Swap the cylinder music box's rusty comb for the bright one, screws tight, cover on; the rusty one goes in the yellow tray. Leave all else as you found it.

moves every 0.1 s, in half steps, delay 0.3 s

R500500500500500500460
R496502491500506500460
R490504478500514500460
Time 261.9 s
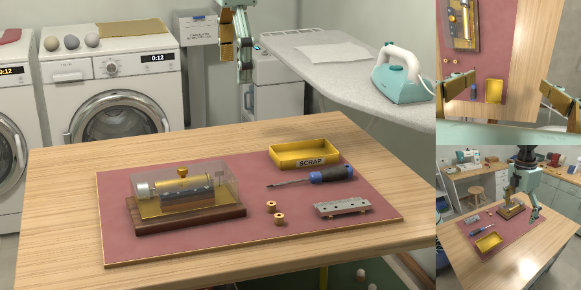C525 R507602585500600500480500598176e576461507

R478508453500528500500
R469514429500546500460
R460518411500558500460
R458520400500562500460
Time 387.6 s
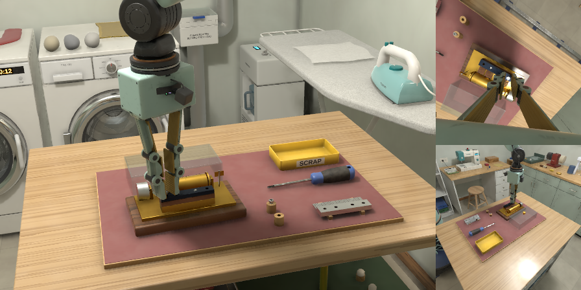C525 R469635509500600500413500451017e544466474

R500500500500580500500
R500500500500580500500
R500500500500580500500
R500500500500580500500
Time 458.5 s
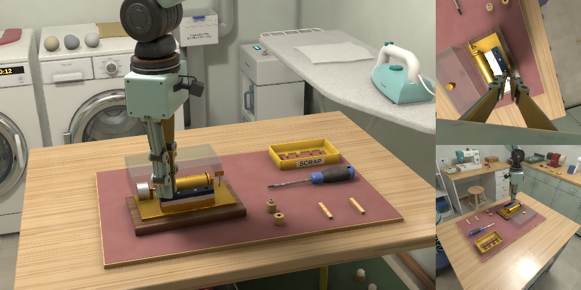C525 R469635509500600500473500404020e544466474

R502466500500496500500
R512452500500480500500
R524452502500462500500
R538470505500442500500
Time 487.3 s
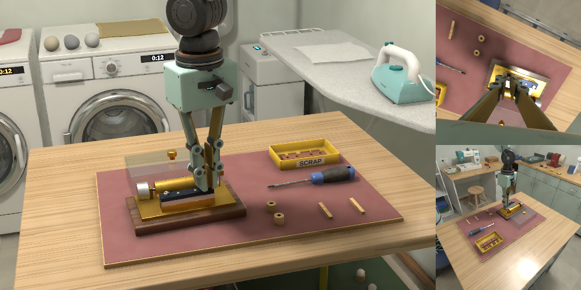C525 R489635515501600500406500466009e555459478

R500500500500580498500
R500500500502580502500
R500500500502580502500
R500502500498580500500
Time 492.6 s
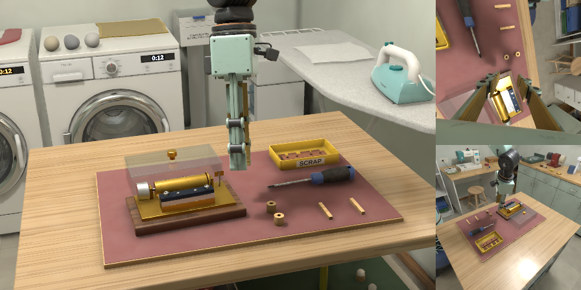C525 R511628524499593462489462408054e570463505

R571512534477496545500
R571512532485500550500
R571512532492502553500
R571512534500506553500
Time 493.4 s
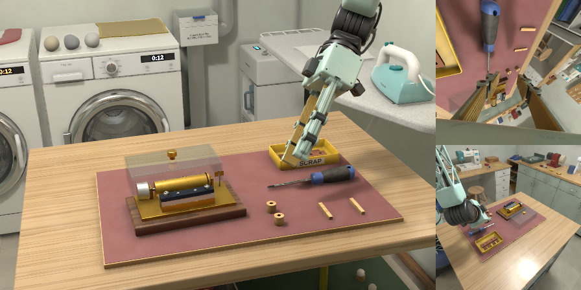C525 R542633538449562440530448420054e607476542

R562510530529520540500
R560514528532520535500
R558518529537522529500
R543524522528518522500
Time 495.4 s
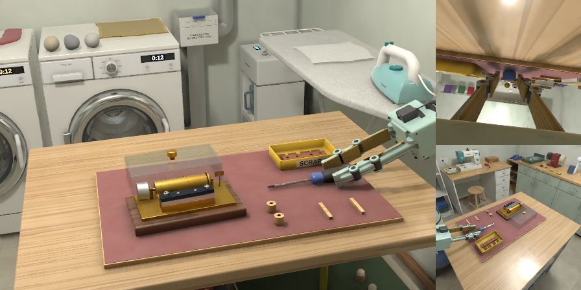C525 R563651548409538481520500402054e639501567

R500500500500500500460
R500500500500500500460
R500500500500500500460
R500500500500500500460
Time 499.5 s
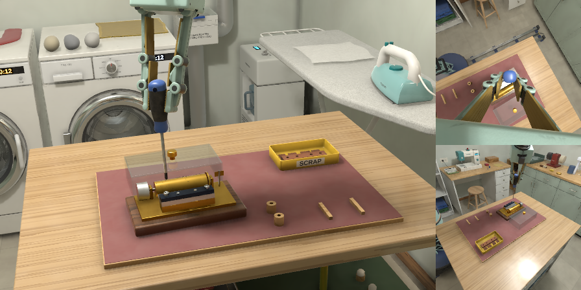C525 R470593512488594469407500536032e564454482

hold
hold
hold
R500504498502500500500
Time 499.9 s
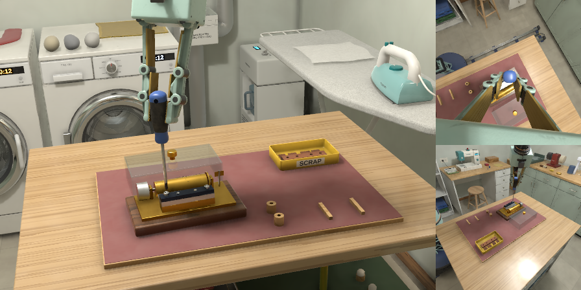C525 R470597512488594469407500536032e563455482

R500508498
R500510500502502500500
R500510502502506500500
R502508500500508500500
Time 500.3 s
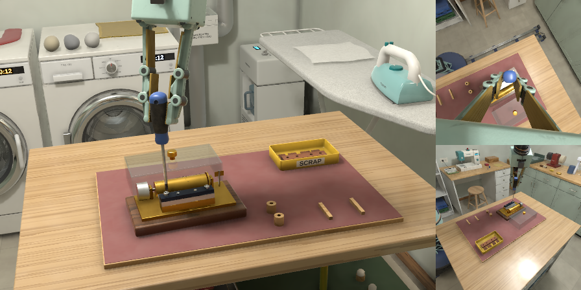C525 R470598511488594469407500536032e563455482

R502508500500512500500
R502510500502518498500
R502510498502522498500
R502510498502524498500
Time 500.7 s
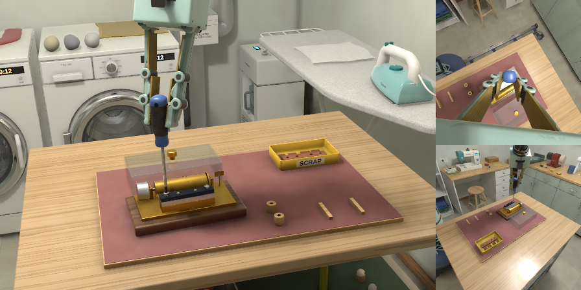C525 R470599512485594470409499541032e564454482

R502510498502526498500
R502510498502526498500
R500510498503526496500
R500510498501526496500
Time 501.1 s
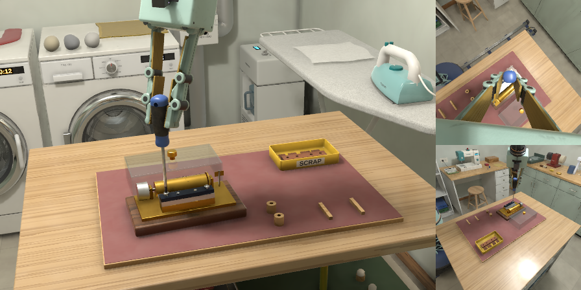C525 R471599511480594473418499557032e568451480

R500510498500526498500
R502510498502526498500
R502510498502528498500
R503510496501538496500
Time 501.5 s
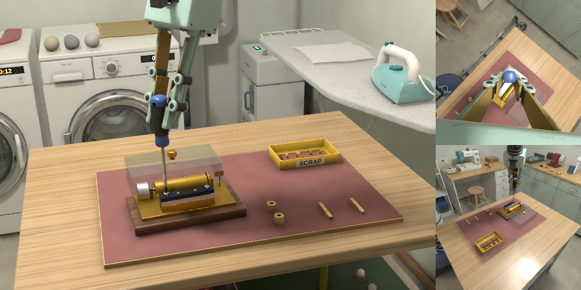C525 R471599511476594478430499572032e570448478

R503510496500552498500
R503510494502560498500
R503508493500560498500
R501508494499556496500
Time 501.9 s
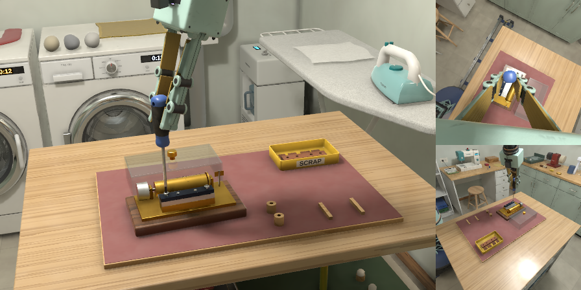C525 R472599510470594486454499589032e574445473

R501508496499552496500
R501508496498548498500
R501508494498546500500
R499508496498544500500
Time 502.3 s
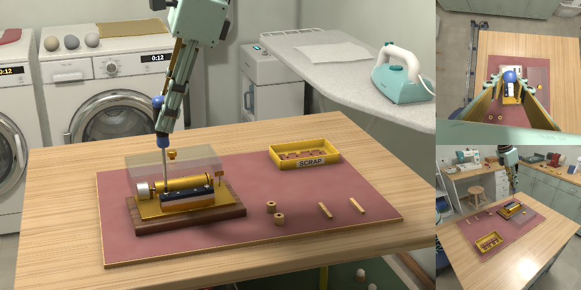C525 R472599509468595501496498600032e577441466

R499508496498542500500
R499508496498540500500
R499508496498540500500
R498508498498540500500
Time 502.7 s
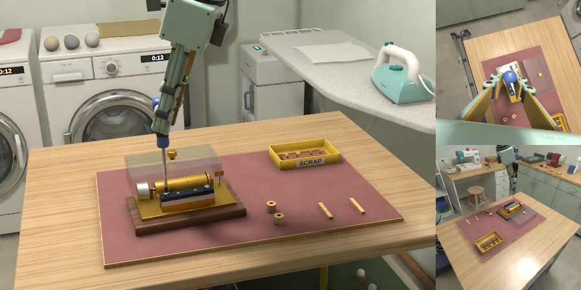C525 R472599508470594513532497595032e577440460

R498508498498540502500
R498508498498542502500
R497506495498544500500
R497506495498546500500
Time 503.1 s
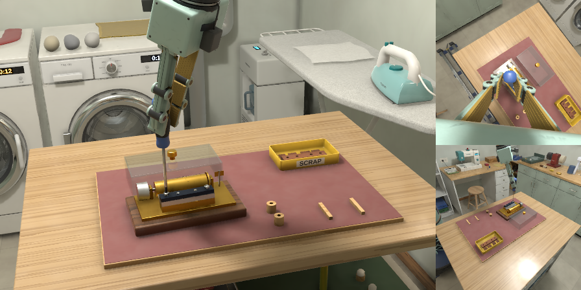C525 R472599507474594520556498583032e575440457

R496506497498550500500
R496508497500556502500
R494508497500560502500
R494508497500566502500
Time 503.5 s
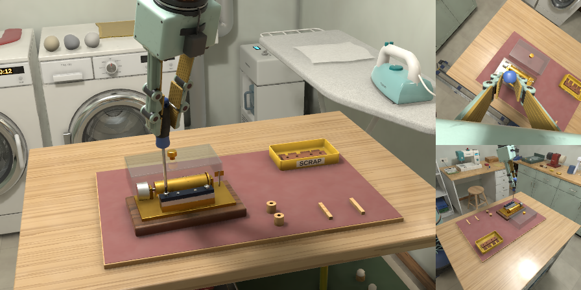C525 R471599506483594528581497558032e570442453

R494506499498572502500
R494508501500580502500
R493508503502584502500
R493508503502584502500
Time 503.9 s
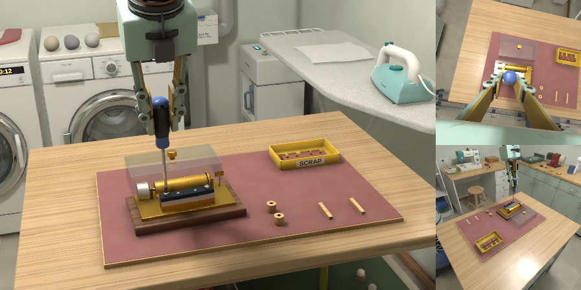C525 R470599506499594533599497513032e561447451

R493508503504584503500
R495508505503584505500
R495508507504584503500
R496506509502584502500
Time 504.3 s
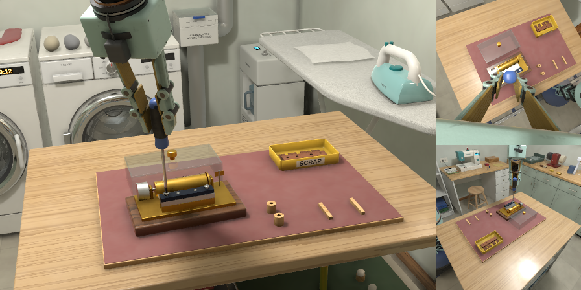C525 R468599506521594527583497445032e548457455

R496508509502584502500
R499506508504586503500
R499506508504582503500
R500506508504574501500
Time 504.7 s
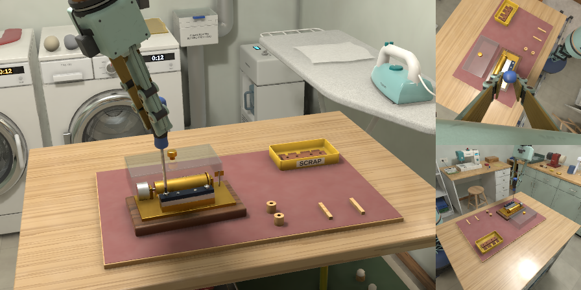C525 R467599507532594512542498409032e539466463

R500506508502558500500
R501506504502532500500
hold
R500506498504502501500
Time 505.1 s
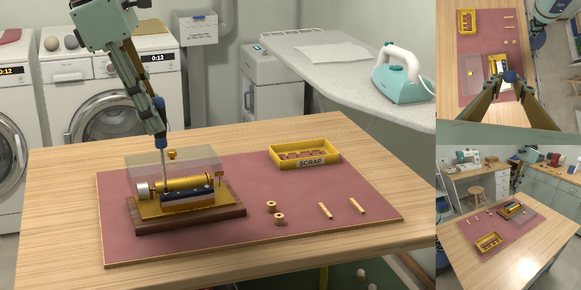C525 R466599509534594495489498401032e537472472

R500506500
hold
hold
R500502500502496500500
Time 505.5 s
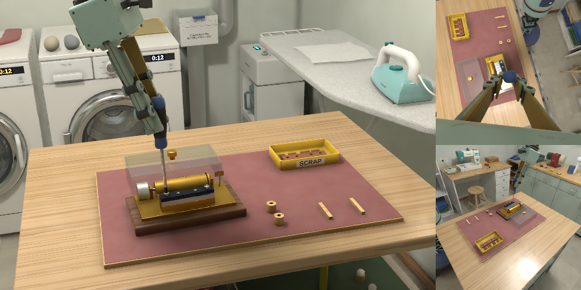C525 R466599509533594494485499401032e537472472

R500496498502494500500
R500492498
R500488498500492500500
R500490498498468500500
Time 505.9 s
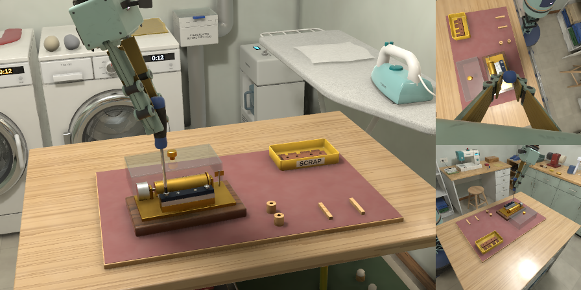C525 R466599509534594495487499401032e538472472

R501492496498438500500
R503494494500412500500
R504496491500396500500
R506498489502388500500
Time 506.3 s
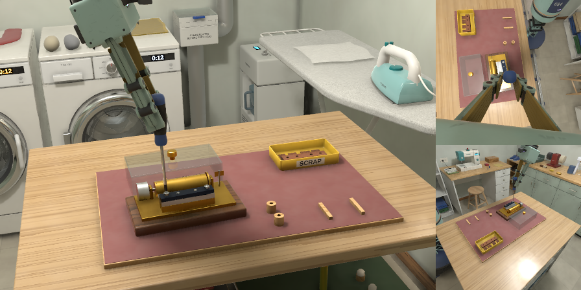C525 R466597508534594501511498401032e539469468

R508498491502388500500
R509496494500390500500
R509496496500394500500
R511498496498404502500
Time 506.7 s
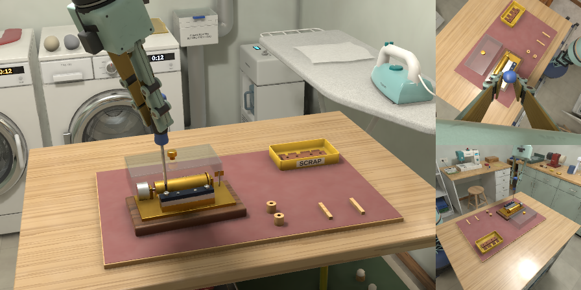C525 R468597506523594526579498438032e546459456

R511498498498412502500
R508498501498418500500
R506498503498428500500
R506498503498438500500
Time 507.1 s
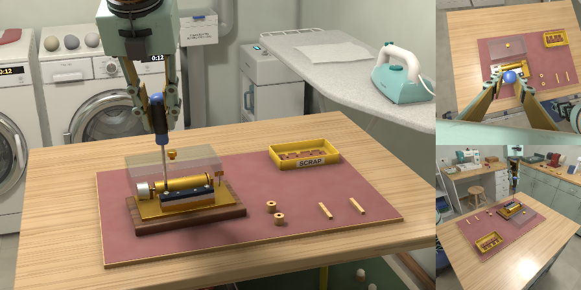C525 R470597506497594534599498516032e561447451

R507498505498442500500
R506498503498446500500
R505498505498452500500
R503500505500456500500
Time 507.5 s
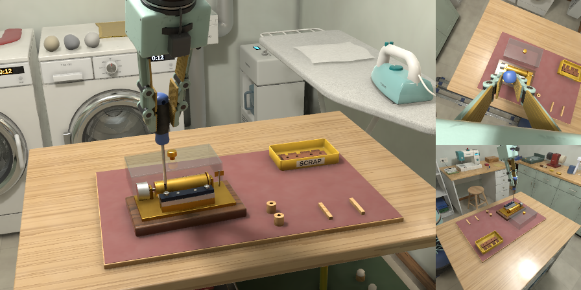C525 R471597506483594530584498555032e570441452

R501500504500458500500
R502500502500458500500
R501500504498460500500
R501498504498460500500
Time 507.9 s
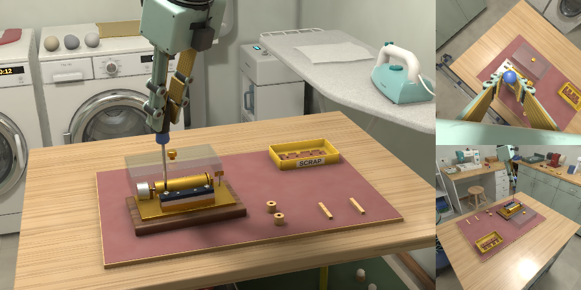C525 R472597507474594522560498580032e575439455

R501500504500460500500
R502500502500460500500
R501500504500460500500
R501500504498460500500
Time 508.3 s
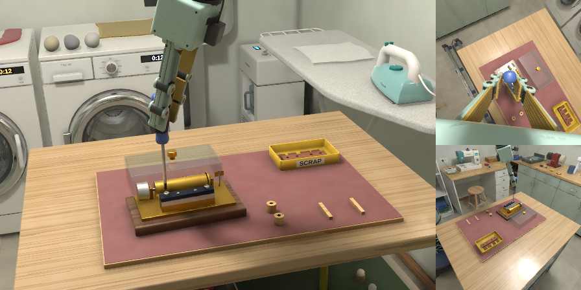C525 R472597508468594512530498595032e578439459

R499500504498458500500
R501500504500458500500
R499500506500454500500
R499500506500448500500
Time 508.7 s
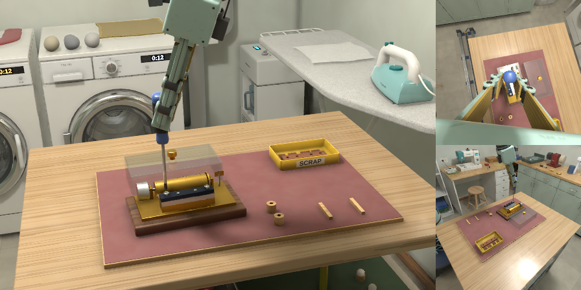C525 R472597509467594503504498600032e578440464

R499500506498444500500
R497500506498438502500
R495500507500430502500
R495502507500422500500
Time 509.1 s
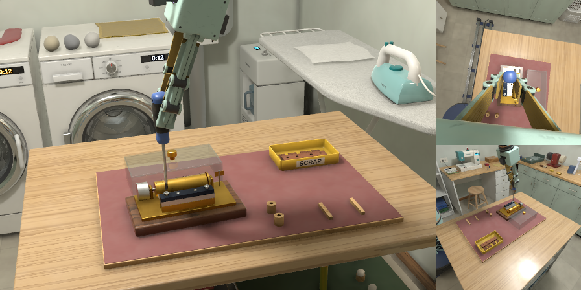C525 R472597510469594491467498594032e576442470

R493502505498416500500
R491502504498408500500
R489502504498406500500
R491502502500412500500
